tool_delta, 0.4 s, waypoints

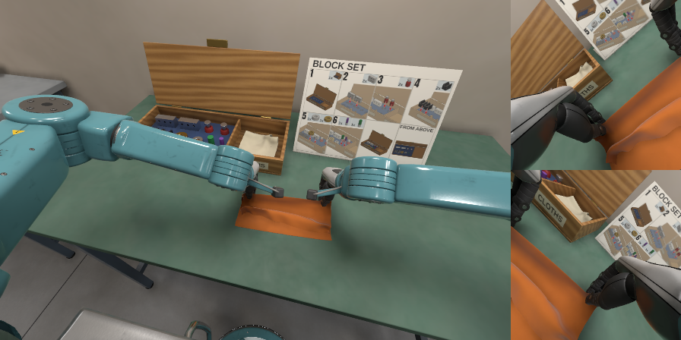R 184 452 301, -1 100 -5, 13 5 99, 0, tips 15 39 125, 21 51 126, 6 51 126. L -14 453 327, 0 100 -4, -12 -4 -99, 0, tips 14 -38 125, 22 -49 125, 2 -47 124. Base. Head 12 48. Camera 492, 0 74 67, 100 0 0

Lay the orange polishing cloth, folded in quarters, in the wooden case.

R509396414522500509500t505539479i497476488m499486492 L491589412477498508500t506464481i496523487m503508495
